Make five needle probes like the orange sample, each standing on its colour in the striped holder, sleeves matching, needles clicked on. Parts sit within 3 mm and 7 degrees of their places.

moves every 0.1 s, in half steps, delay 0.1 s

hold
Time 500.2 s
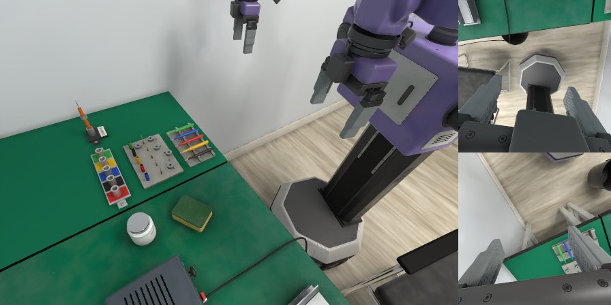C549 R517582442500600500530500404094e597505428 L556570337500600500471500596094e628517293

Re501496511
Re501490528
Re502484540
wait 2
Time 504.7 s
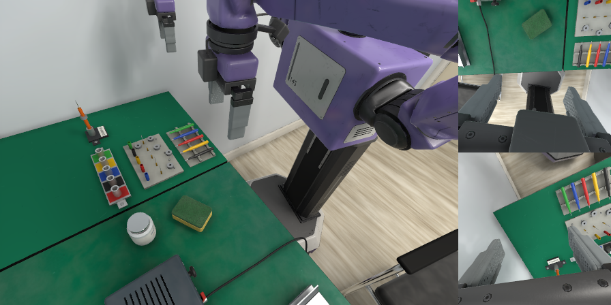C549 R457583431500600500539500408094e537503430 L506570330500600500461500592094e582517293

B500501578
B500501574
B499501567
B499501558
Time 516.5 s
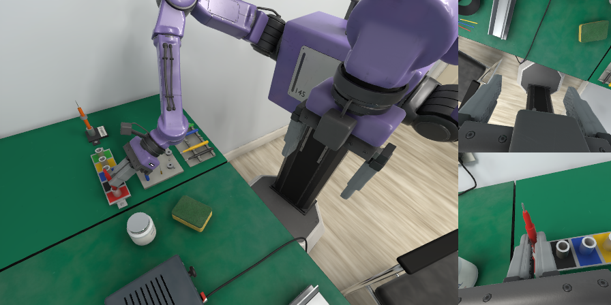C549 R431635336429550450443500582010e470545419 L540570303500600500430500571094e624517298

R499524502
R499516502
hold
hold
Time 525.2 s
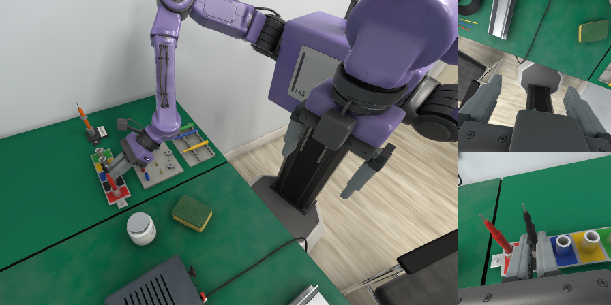C549 R425639345429550451443500582024e467549427 L540570303500600500430500571094e624517298

hold
R502498501
R510492508504500495500
R522486516509500486500e511464512
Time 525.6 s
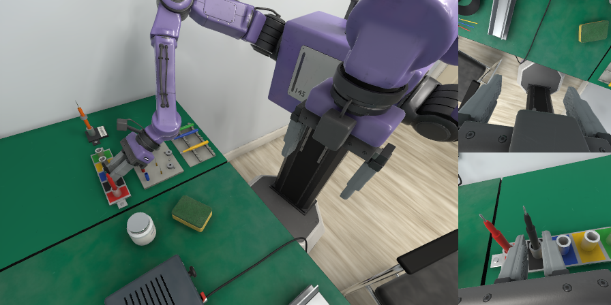C549 R425639345429550451443500582024e467549428 L540570303500600500430500571094e624517298

R544476533520500471500
R563468552531500457500
R578468570538500447500
R580472583539502443500e562394529
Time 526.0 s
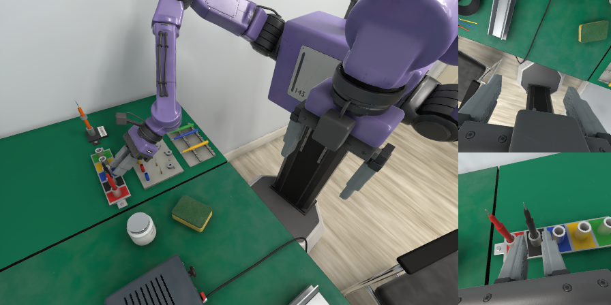C549 R432636350439567458443499582024e472536432 L540570303500600500430500571094e624517298

R580480591541502440500e553418536
R580486596541502440500e540448546
R582496598541502438500
R586504599542500436500
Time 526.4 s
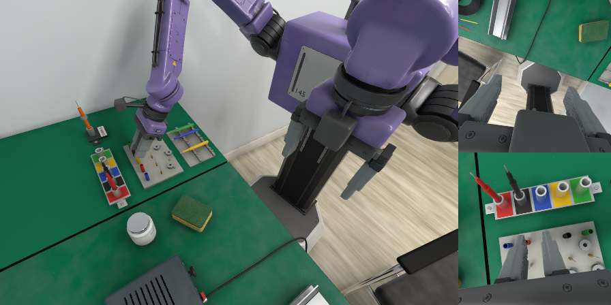C549 R443632363460588474444499583024e479526437 L540570303500600500430500571094e624517298

R587510602543500434500
R587512600543498432500
R587518600543500434500
R584522599542500436500
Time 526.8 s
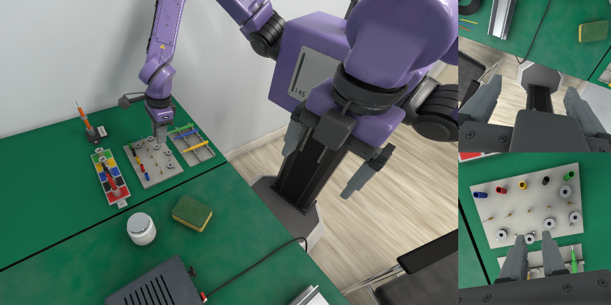C549 R458634382497600499443500582024e478528446 L540570303500600500430500571094e624517298

R575532592541500440500
R566540580539500443500
R551540563533500452500
R536534545524500464500
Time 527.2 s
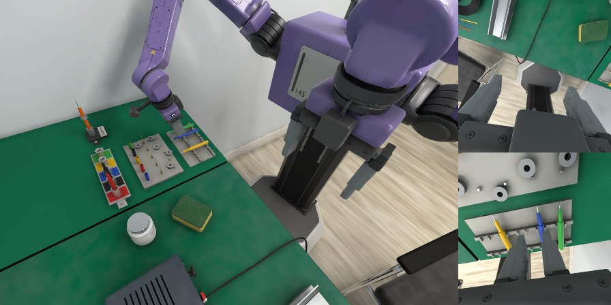C549 R470639396530593521443500582024e474534444 L540570303500600500430500571094e624517298

R521522526515500480500
hold
R505504504503500497500
R502500501
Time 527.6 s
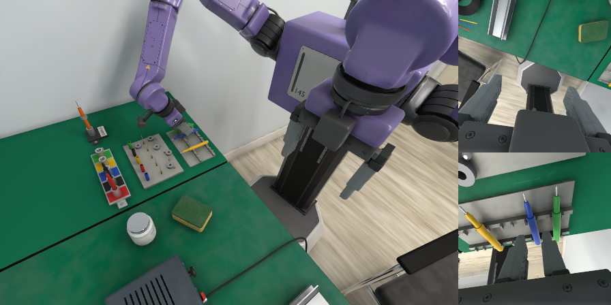C549 R473643401541587528443500582024e472536441 L540570303500600500430500571094e624517298

hold
hold
R499508502
R499516502500498500500
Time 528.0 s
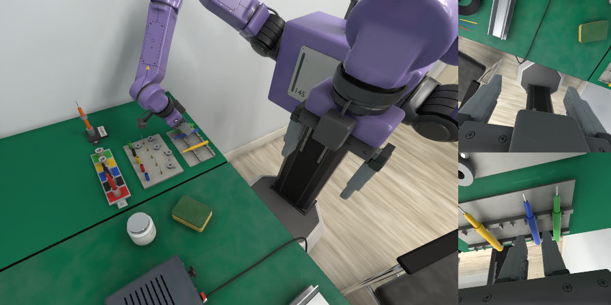C549 R474643401541586529443500582024e472537441 L540570303500600500430500571094e624517298

R499524504
R497526501
R497520501
R498510499499500502484
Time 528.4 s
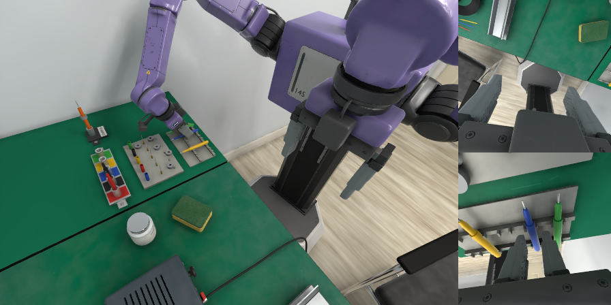C549 R473647401541586529443500582024e471539440 L540570303500600500430500571094e624517298

R500504500e502496494
hold
R499500502500500500500
R499498502
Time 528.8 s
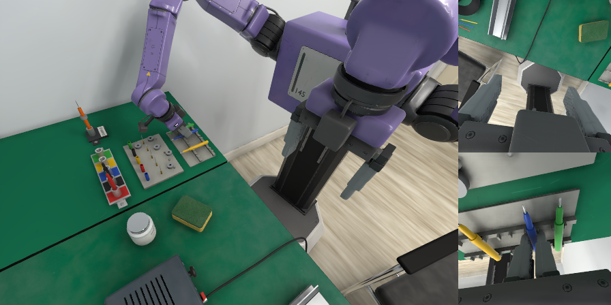C549 R473647401541587529443500582010e471539439 L540570303500600500429500571094e624517298

R499488502500500500497
R500474500499500502500
R496448499492500510500
R494426494486500518500
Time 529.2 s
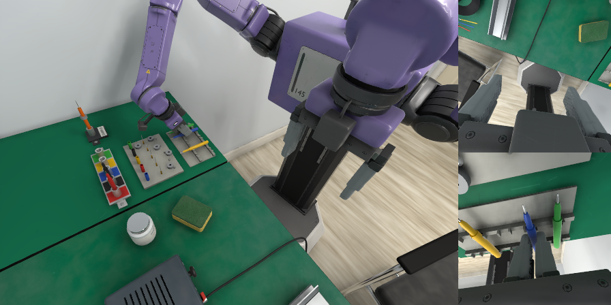C549 R473644401540587528443500582010e472536441 L540570303500600500430500571094e624517298

R484406484477500532500
R471398472471498543500
R450414452467500550500
R431440435464500552500e539466536
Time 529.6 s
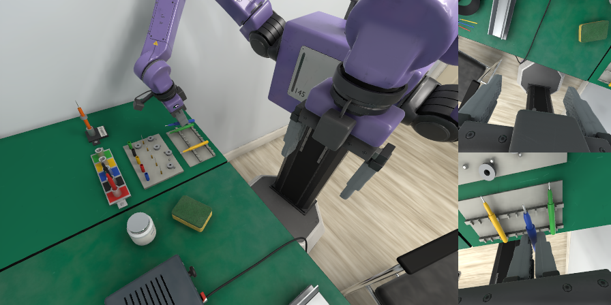C549 R469628397519597514443500582010e482527454 L540570303500600500430500571094e624517298

R415466424464500552500
R409480418464500552500
R407484417464500552500
R409486418464500552500
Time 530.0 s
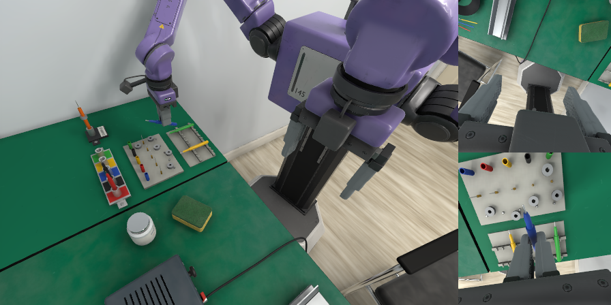C549 R457624386494600497443500582010e484524455 L540570303500600500430500571094e624517298

R411488418464500552500
R413490419464500552500
R415494420464500552500
R417498420464498552500
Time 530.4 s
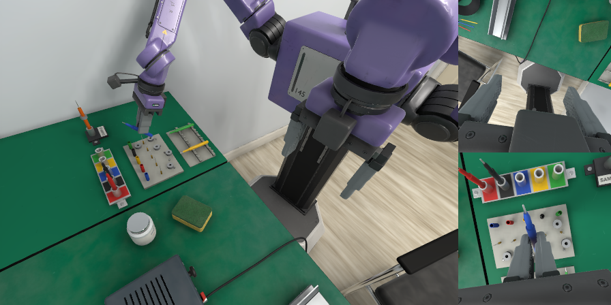C549 R442622373466591478443499582010e483523450 L540570303500600500430500571094e624517298

R420508423462498551500
R421520426462498551500
R423532433462498551500
R428540443464500547500
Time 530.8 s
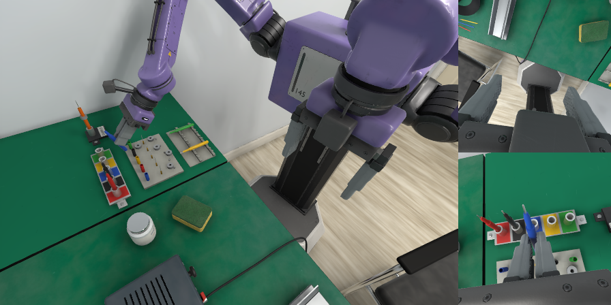C549 R427624359441570460443499582010e476531443 L540570303500600500430500571094e624517298

R442536458471500539500
R461530472478500529500
R480518485
R491510495493500508500
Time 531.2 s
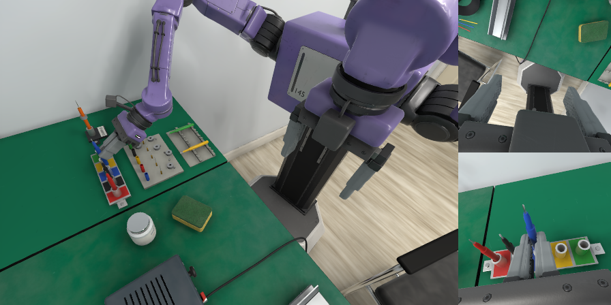C549 R419629353430552451443500582010e469545442 L540570303500600500430500571094e624517298

hold
hold
hold
hold
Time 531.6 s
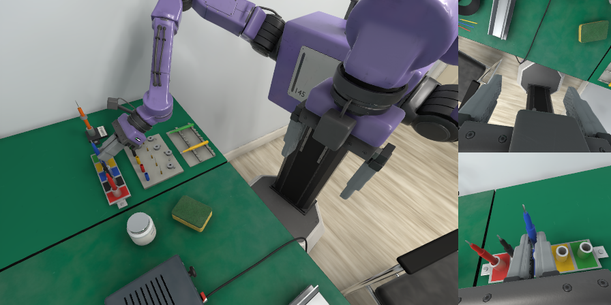C549 R419630353429550451443500582010e468546442 L540570303500600500430500571094e624517298

R500506500
R500512500
R500516500
R500518500
R500520500
